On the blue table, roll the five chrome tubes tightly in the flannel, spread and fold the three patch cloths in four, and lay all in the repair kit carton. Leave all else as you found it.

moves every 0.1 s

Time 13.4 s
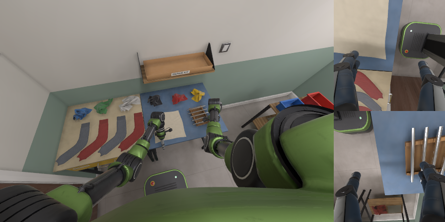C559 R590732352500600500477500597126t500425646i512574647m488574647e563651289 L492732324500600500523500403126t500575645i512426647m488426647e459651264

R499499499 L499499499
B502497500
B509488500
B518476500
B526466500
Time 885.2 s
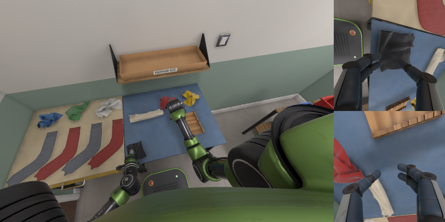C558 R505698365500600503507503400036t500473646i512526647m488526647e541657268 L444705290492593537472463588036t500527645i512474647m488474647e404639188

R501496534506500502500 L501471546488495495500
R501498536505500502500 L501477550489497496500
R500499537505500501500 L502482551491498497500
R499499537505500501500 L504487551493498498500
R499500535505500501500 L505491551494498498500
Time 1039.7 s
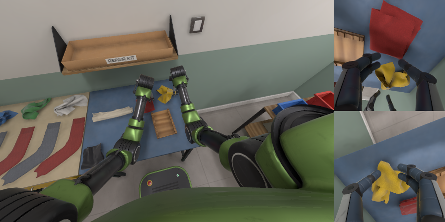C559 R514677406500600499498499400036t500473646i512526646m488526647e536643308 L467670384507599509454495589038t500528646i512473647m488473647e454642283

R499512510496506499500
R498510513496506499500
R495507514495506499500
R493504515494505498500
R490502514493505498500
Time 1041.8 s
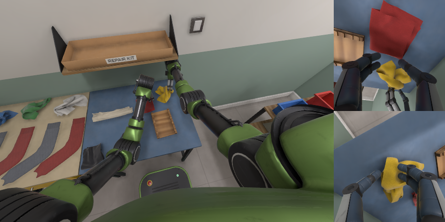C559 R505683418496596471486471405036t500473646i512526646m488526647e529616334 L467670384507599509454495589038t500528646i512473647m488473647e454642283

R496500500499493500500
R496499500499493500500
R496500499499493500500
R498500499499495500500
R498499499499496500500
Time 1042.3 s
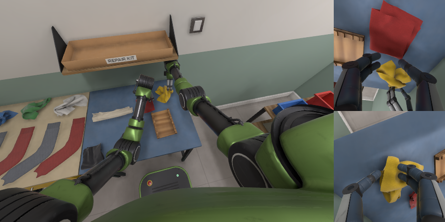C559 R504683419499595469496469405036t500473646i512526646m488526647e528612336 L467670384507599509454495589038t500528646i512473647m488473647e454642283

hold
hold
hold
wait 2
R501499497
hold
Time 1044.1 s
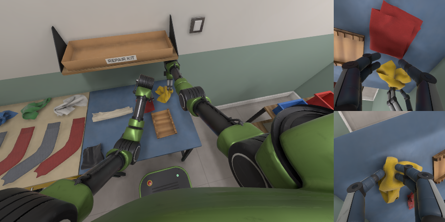C559 R504683418499595468497468405020t500482646i512520646m488518647e528613336 L467670384507599509454495589038t500528646i512473647m488473647e454642283

Rt500505500i500496500m500495500
R500498497t500505500i500496500m500495500
R500498497t500505500i500496500m500495500
R500499496t500505500i500496500m500495500
R500499496t500505500i500496501m500495500
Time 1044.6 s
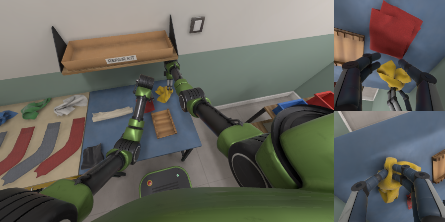C559 R504683417499595469497469405007t500489646i512514646m488511647e528614335 L467670384507599509454495589038t500528646i512473647m488473647e454642283

R500498496t500505500i500496501m500495500
Rt500506500i500495500m500495500
Rt500506500i500494500m500494500
Rt500506500i500494500m500494500
Ri500494499m500493499
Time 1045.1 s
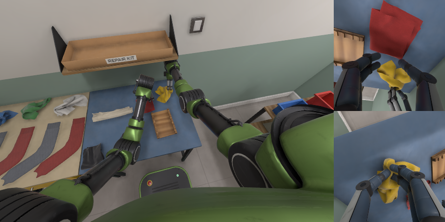C559 R504683417499595468497468405000t500495647i512508647m488507648e528615334 L467670384507599509454495589038t500528646i512473647m488473647e454642283

Rt500503499i500493499
Ri500492499m500495498
Rt500510495i500493497m500491496
Rt500521488i500486492m500483491
R500499498t500530481i500479487m500476486
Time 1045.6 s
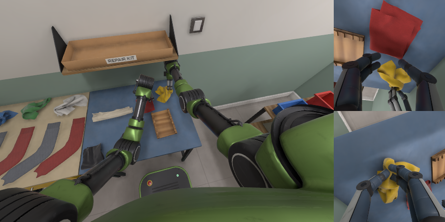C559 R504682417499595468497468405000t500495646i512506647m488505648e528615334 L467670384507599509454495589038t500528646i512473647m488473647e454642283

Rt500531479i500477486m500474485
Rt500530480i500477487m500475486
Rt500529481
hold
R501498498501500500500
R503498497502500500500
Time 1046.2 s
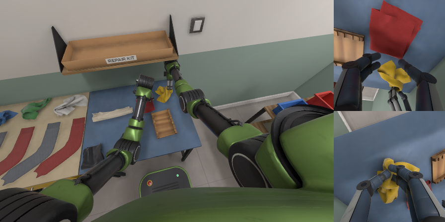C559 R504683417499595469497469405000t500497646i512506647m488504647e528615334 L467670384507599509454495589038t500528646i512473647m488473647e454642283

R506499495505500499500
R509499493508500497500
R511498492510499497500
R513496491511499497500
R514496490511500498500
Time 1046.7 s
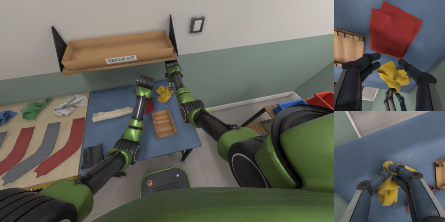C559 R508682415502598480497480402000t500497646i512506647m488504647e530627325 L467670384507599509454495589038t500528646i512473647m488473647e454642283

R515496489512500500500
R514495489511500501500
R513495490510500502500
R510494491509500502500
R508495492507500501500
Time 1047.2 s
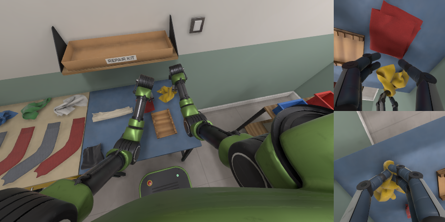C559 R513680412501600495497495400000t500497646i512506647m488504647e535639313 L467670384507599509454495589038t500528646i512473647m488473647e454642283

R505497494504500501500
R503498497502500500500
hold
R500499499
hold
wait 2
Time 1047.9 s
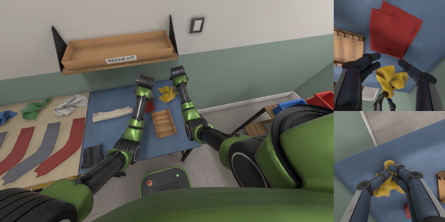C559 R515680410500600500497500400000t500497646i512506647m488504647e536641310 L467670384507599509454495589038t500528646i512473647m488473647e454642283

hold
R499500500
hold
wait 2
R500499499500500501500 L502500500
R500498499500500502500 L505501502
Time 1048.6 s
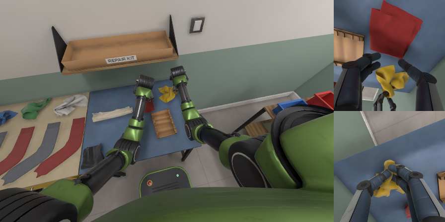C559 R515680411500600500497500400000t500497646i512506647m488504647e536641311 L468670385507599509454495589038t500528646i512473647m488473647e454642283

R501498499500499503500 L510502504499501501500
R501498499499499504500 L514504506499501502500
R501499498499498504500 L517505507498501502500
R501499498499498505500 L518507508498501502500
R501499498499498505500 L518506509498501503500
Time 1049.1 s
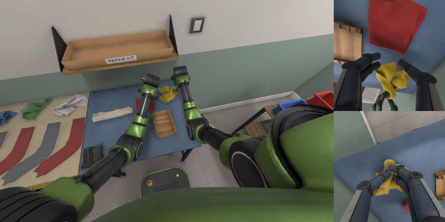C559 R515680410494600499500499400000t500497646i512506647m488504647e538641311 L474672388504600506456496590038t500528646i512473647m488473647e457639287

R501498499499499506500 L518508509499502503500
R501498499499499506500 L518507509499502503500
R501498499499498506500 L518509509
R501499498499498506500 L517509509498501502500
R501499498499498506500 L516510509498501502500
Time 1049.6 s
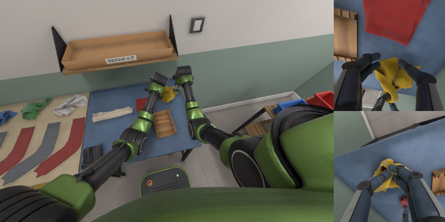C559 R515679410485599497502497400000t500497646i512506647m488504647e540641311 L482677393500600503458497591038t500528646i512473647m488473647e462634292

R501499498499498506500 L516510508
R501498499499498506500 L516510509499501500500
R501498498499499506500 L515511509498500499500
R501498498499499507500 L514511509498500499500
R502499498499498507500 L513513507498500499500
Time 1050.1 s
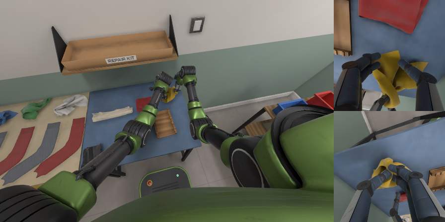C559 R516679410476597495505496400000t500497646i512506647m488504647e542642311 L489682397500600500459500591038t500528646i512473647m488473647e466626298

R502499499499498508500 L511516505498500499500
L506517503
R500498499 L502517501
L500514499
L499510498
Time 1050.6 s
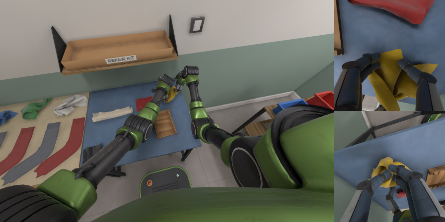C559 R516679410470595493507495400000t500497646i512506647m488504647e544642311 L491689398501600498458502591038t500528646i512473647m488473647e468621302

L499505498
L499502499
hold
hold
hold
Lt500495500i500505500m500505500
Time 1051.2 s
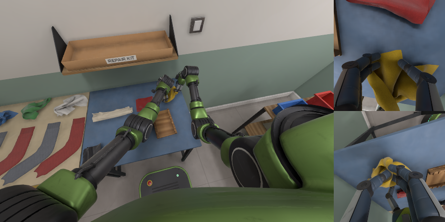C559 R516679410470595493507495400000t500497646i512506647m488504647e544642311 L491690399501600499458501591037t500527646i512473647m488473647e469621303

hold
Lt500495500i500506500m500506500
Lt500495500i500506500m500506500
Lt500495500i500505500m500505500
Lt500495500i500505500m500506500
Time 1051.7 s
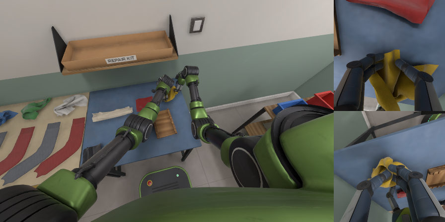C559 R516679410470595493507495400000t500497646i512506647m488504647e544642311 L491690399501600499458501591023t500521646i512481647m488481647e469621303

Lt500495500i500505500m500506500
Lt500495500i500505500m500506500
Lt500495500i500505500m500506500
Lt500495500i500505500m500506500
Lt500495500i500505500m500506500
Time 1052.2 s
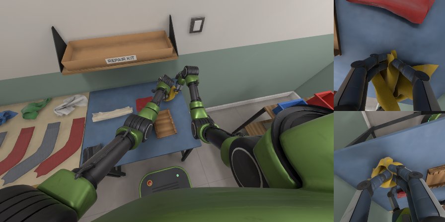C559 R516679410470595493507495400000t500497646i512506647m488504647e544642311 L491690399501600499458501591010t500515646i512487647m488488647e469621303

Lt500494500i500506500m500506500
Lt500494500i500506500m500506500
Lt500494500i500506500m500506500
Lt500494500i500506500m500506500
Lt500493499i500506499m500506499
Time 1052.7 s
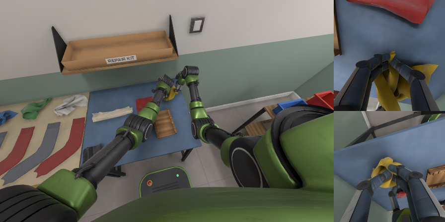C559 R516679410470595493507495400000t500497646i512506647m488504647e544642311 L491690399501600499458501591000t500509647i512494648m488495648e469621303

Lt500496499i500504499m500503499
Lt500486493i500511495m500511495
Lt500476487i500519491m500519490
Lt500469480i500524486m500525485
L499502497t500470481m500525486
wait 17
L499500497
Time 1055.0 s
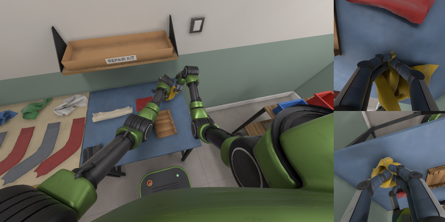C559 R516679410470595493507495400000t500497646i512506647m488504647e544642311 L491690399501600499458501591000t500508646i512497646m488496647e469621303

L498497496
L497493495
L495488494
L494484493
L494481493i500521488
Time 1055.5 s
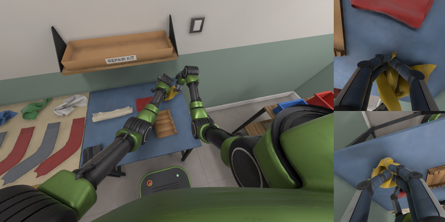C559 R516679410470595493507495400000t500497646i512506647m488504647e544642311 L490687397501600499458502591000t500507646i512497646m488496647e467624300

L494480492
L494480493
L496486494
hold
hold
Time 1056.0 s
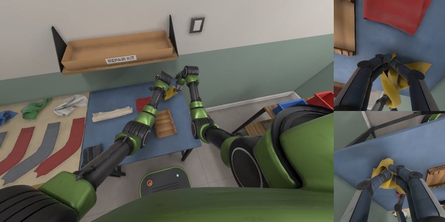C559 R516679410470595493507495400000t500497646i512506647m488504647e544642311 L488680395501600499458502591000t500507646i512497646m488496647e466627298

hold
L499499499
hold
hold
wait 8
R500497496501500500500 L499496497501499500500
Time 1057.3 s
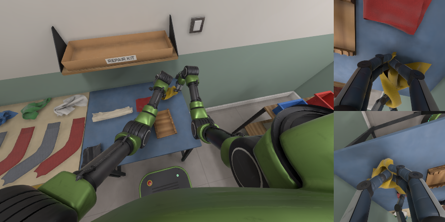C559 R516679410470595493507495400000t500497646i512506647m488504647e544642311 L488680395501600498458502591000t500507646i512497646m488496647e466627298

R501495493503501499500 L498493495503499500500
R502491489505502498500 L497489492506497500500
R503487486507503497500 L496486490508496500500
R503484483509504497500 L496482489510496500500
R504483482510504497500 L495480488510496500500
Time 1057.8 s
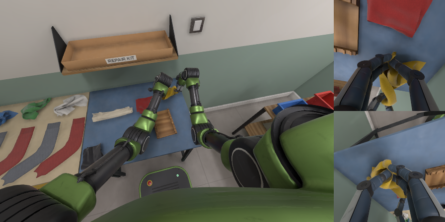C559 R517675406473596502503503400000t500497646i512506647m488504647e544646304 L487675392501600507455494589000t500507646i512497646m488496647e465633292

R504482482510504497500 L496480487510495500500
R504482482509504497500 L496480487510495500500
R504481482508504497500 L497481487509496500500
R504481483508503498500 L497481487508497500500
R504481483508503498500 L497480487508497500500
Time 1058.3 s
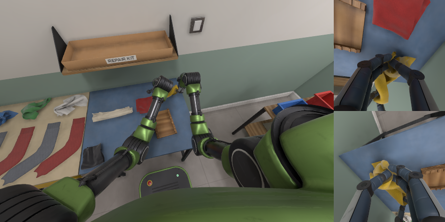C559 R520667399477596517498517401000t500497645i512506647m488504647e544651294 L486667388500598522449481584000t500507646i512497646m488496647e464640284

R504480484508502498500 L498481487508497500500
R504480484508502498500 L498481487508497500500
R504480484508502498500 L498482487507497500500
R504481485507502499500 L498482487507497500500
R504483486506502499500 L499483488506498500500
